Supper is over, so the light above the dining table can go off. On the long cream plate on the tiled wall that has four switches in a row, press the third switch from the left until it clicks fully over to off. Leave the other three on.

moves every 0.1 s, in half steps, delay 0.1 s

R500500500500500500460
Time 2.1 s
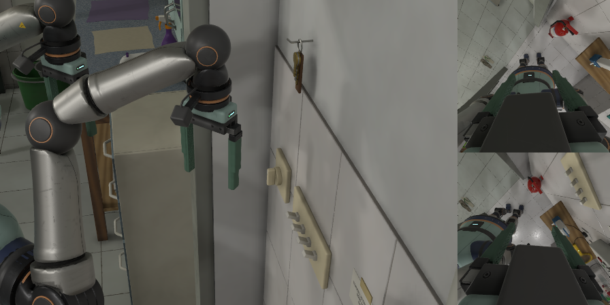C534 R496652457500600499584499445080e433626455 L430652498501600500583499445080e367626505

R506504498501504498460
R514508498505508495460
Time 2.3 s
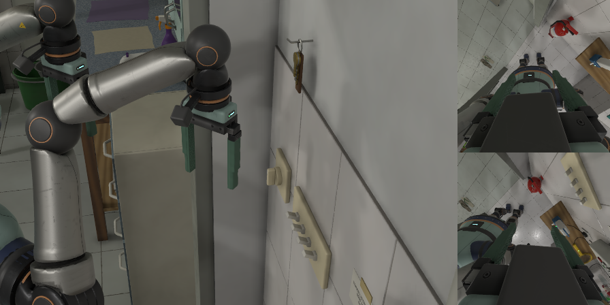C534 R496652457500600499583499445072e433626455 L430652498501600500583499445080e367626505

R522514498508514490460
R532518497511518487460
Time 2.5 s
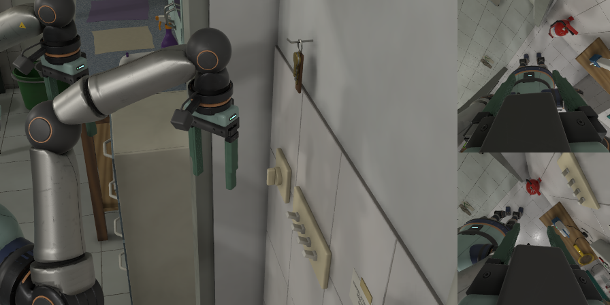C534 R498653456503600502581498442054e433626455 L430652498501600500583499445080e367626505

R538520496512522484460
R542522495514524482460
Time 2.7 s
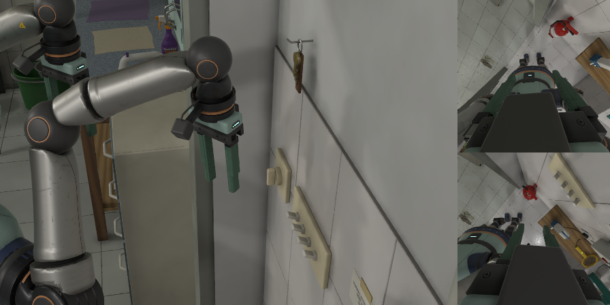C534 R503656456510599507575497434032e432627456 L430652498501600500583499445080e367626505

R544524494516526481500
R544524494516526481500e489504505
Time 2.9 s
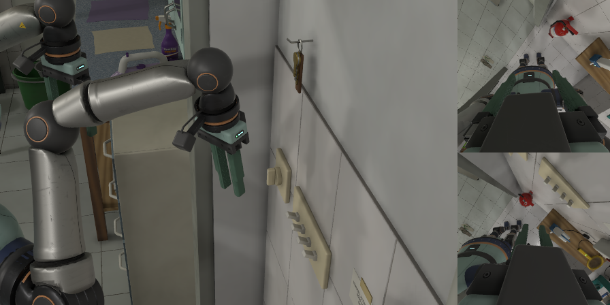C534 R507658456516598510570496429018e432627457 L430652498501600500583499445080e367626505

R544524494513528480500e488502503
R544524494514526482500e486498495
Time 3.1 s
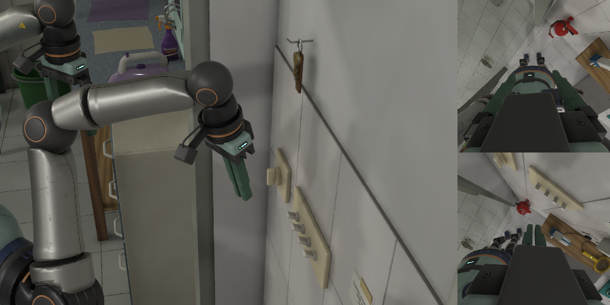C534 R512661455524596514562495422000e431628457 L430652498501600500583499445080e367626505

R545524496514526482500e486494485
R546522494514526482500e485492481
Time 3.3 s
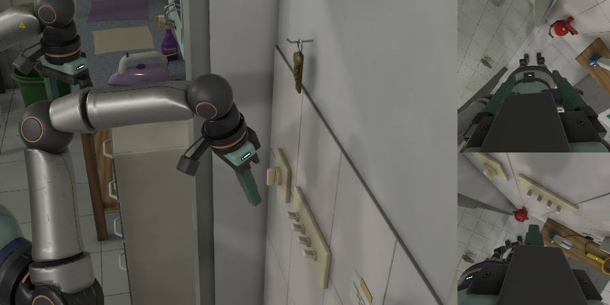C534 R517663454532593516553496416000e430627457 L430652498501600500583499445080e367626505

R542520493514524482500e486494485
R537520492514522482500e489496489
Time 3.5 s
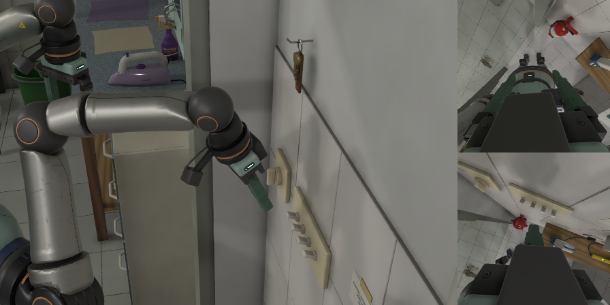C534 R522666454540590517545497411000e429627455 L430652498501600500583499445080e367626505

R529516494510518485500e492498494
R524512496508514490500e497500497
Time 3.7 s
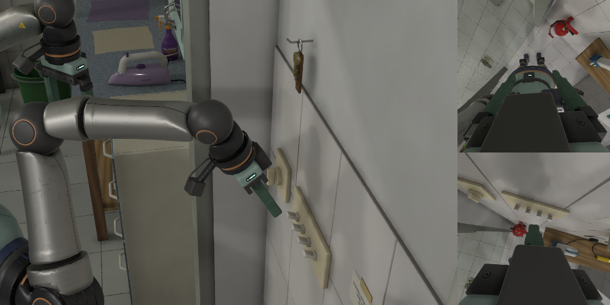C534 R525668453547586518537499407000e427626454 L430652498501600500583499445080e367626505

R514506498503508495500e499500498
R506502498501504498500
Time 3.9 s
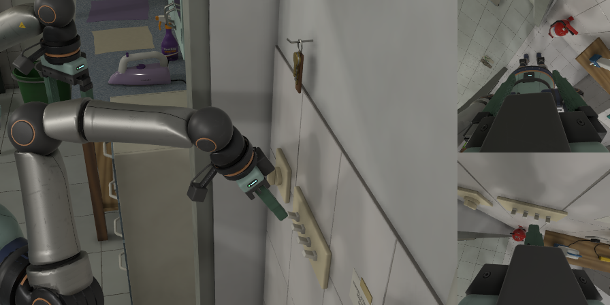C534 R528669452551584518533500405000e427626453 L430652498501600500584499445080e367626505

hold
hold
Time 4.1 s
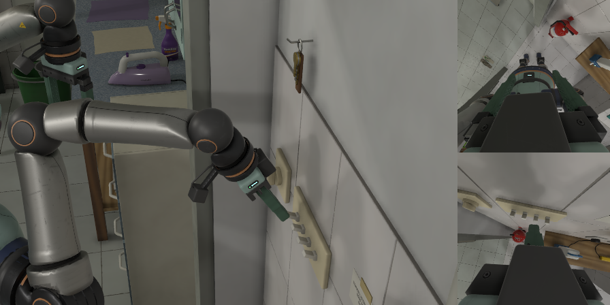C534 R528669452552584518532500405000e427626453 L430652498501600500584499445080e367626505

R502502501
R518516504e519506518
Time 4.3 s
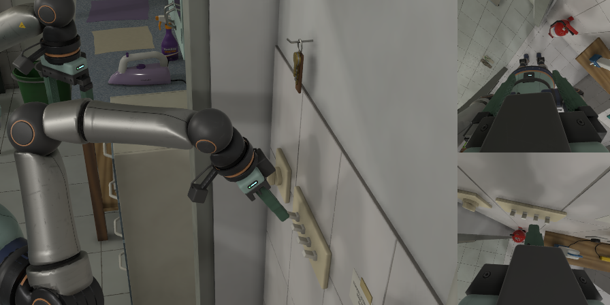C534 R528669452552584518532500405000e427626453 L430652498501600500583499445080e367626505

R535534505e535508524
R539544506
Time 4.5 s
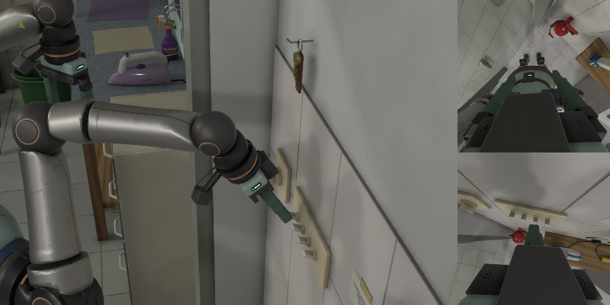C534 R530671453552584518532500405000e428626454 L429652498501600500583499445080e367626505

R532544504
R523540502
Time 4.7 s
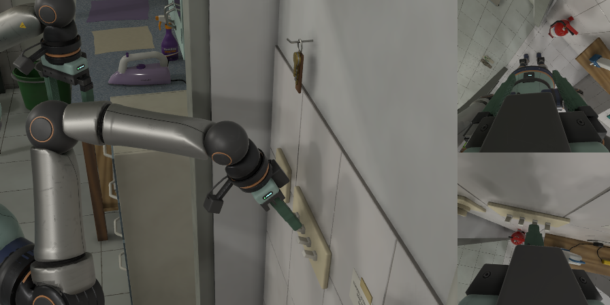C534 R535676453551584518532500405000e433627456 L430652498501600500583499445080e367626505

R518536504
R511528503
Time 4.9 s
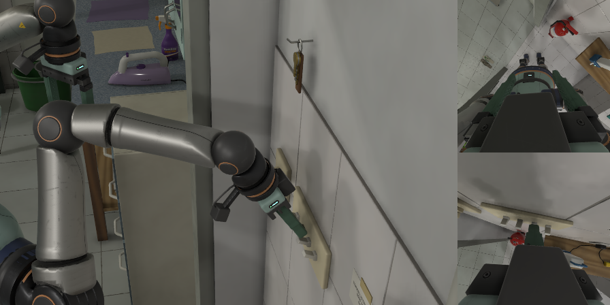C534 R537682454551584518532500405000e437627457 L430652498501600500583499445080e367626505

R504524501
R500528500
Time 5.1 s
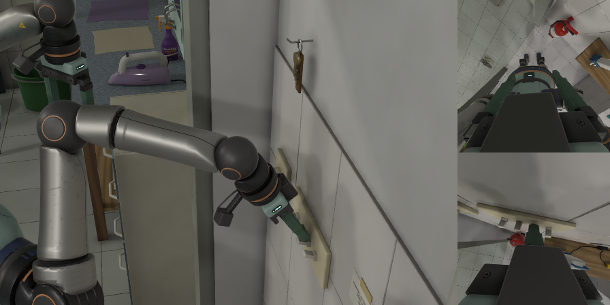C534 R538683454552584518532500405000e437627457 L429652498501600500583499445080e367626505

R500530500
R502518499
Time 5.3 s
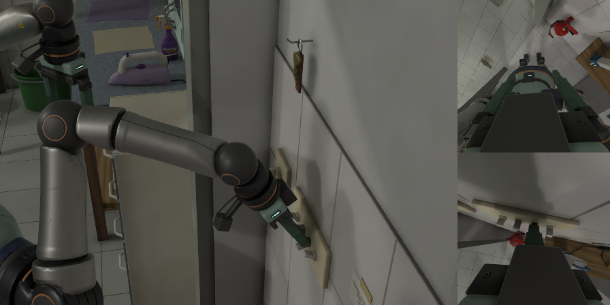C534 R538686454552584518532500405000e437628458 L429652498501600500583499445080e367626505

R500514500
hold
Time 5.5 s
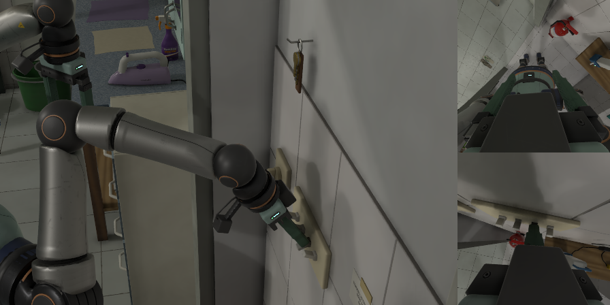C534 R538686454553583518532500405000e437628458 L429652498501600500583499445080e367626505

hold
R494504500e497496495
R485492498499498504500
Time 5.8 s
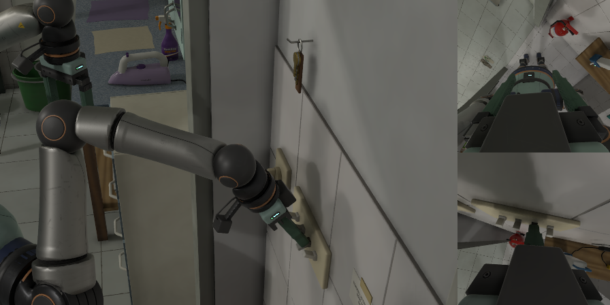C534 R538686454553583518532500405000e437628458 L429652498501600500583499445080e367626505

R467474494496492507500
R450458491490484511540
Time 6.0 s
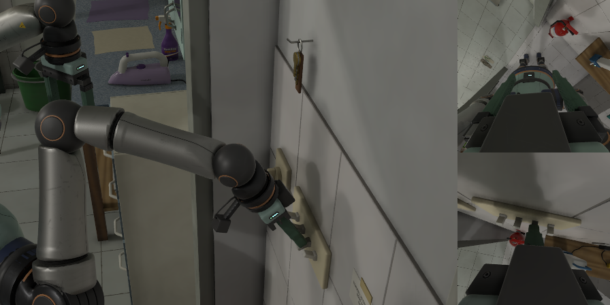C534 R536685453551584518533500406000e434627457 L430652498501600500583499445080e367626505

R441448489486478516540
R439442489485474521540
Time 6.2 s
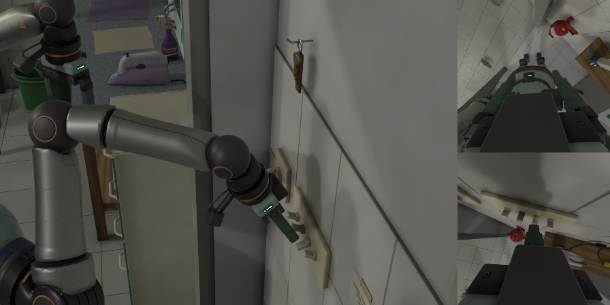C534 R531681453547586518538498408000e433627456 L430652498501600500584499445080e367626505

R444444490485474521540
R452450490486476518540e500496492
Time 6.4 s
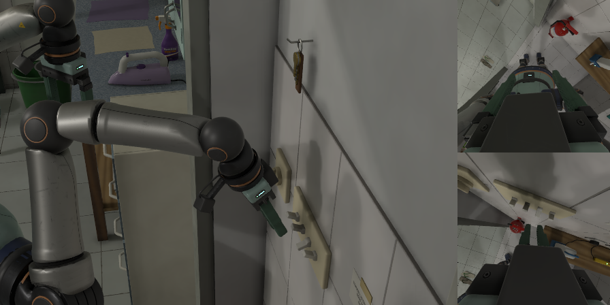C534 R523673451537592516549496413022e431626454 L430652498501600500583499445080e367626505

R465460493491482513540e506500498
R476472496494488510540e507502504
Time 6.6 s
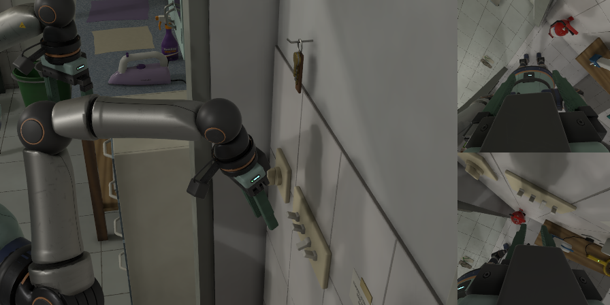C534 R519669450532594515555495417035e431625453 L430652498501600500583499445080e367626505

R489488499497494505536
R496498501499498502500
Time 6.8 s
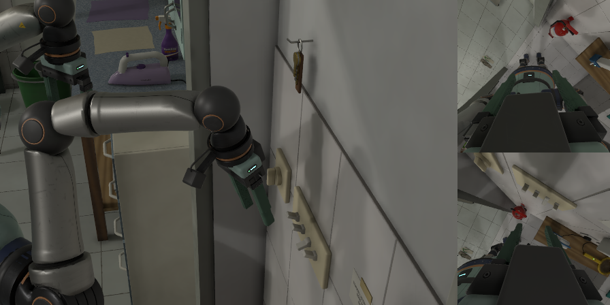C534 R516665450527595514559495419053e432626454 L430652498501600500584499445080e367626505

hold
hold
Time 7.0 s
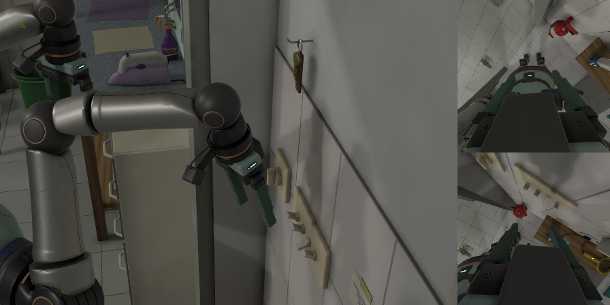C534 R516665450526595514560495420071e432626454 L430652498501600500583499445080e367626505

hold
hold
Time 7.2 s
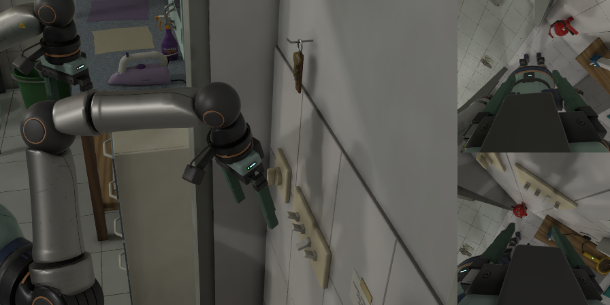C534 R516665450526596514560495420080e432626454 L430652498501600500583499445080e367626505

hold
hold
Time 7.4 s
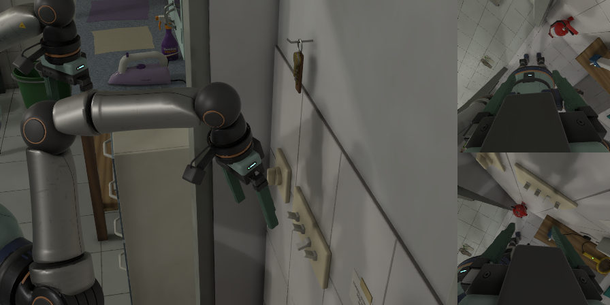C534 R516665450526596514560495420080e432626454 L430652498501600500583499445080e367626505

hold
hold
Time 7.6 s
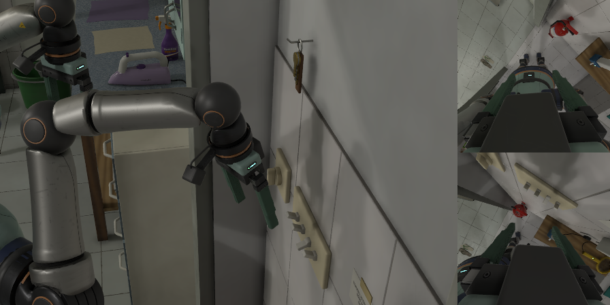C534 R516665450526595514560495420080e432626454 L430652498501600500583499445080e367626505

hold
hold
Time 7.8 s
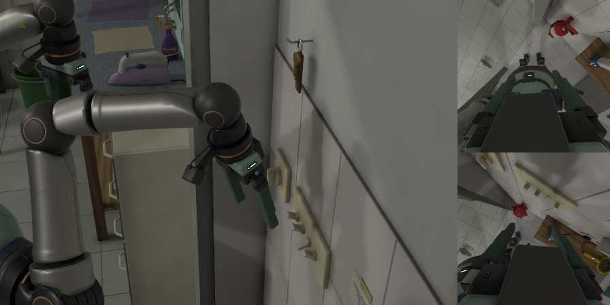C534 R516665450526595514560495420080e432626454 L430652498501600500583499445080e367626505

done
